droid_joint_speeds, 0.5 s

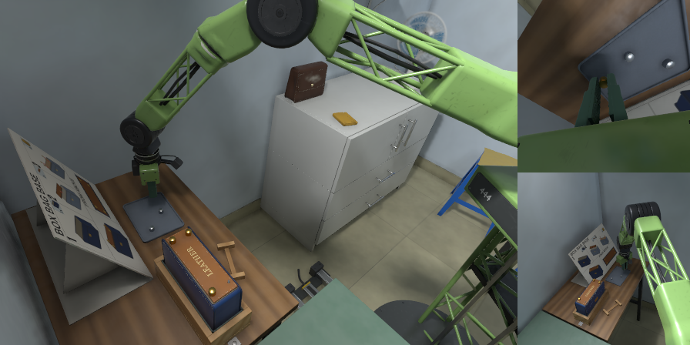R joints 18 70 71 0 39 -30, 1005 -301 36, 0 0 -100, -21 98 0, 13. Torso joints 816. Base. Camera 810 444 730, -13 -77 -62, -99 8 9

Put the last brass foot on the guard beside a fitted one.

[-0.02, -0.20, 0.11, -0.01, 0.09, -0.67, 1.00, 0.000, 0.000, 0.000, 0.000]
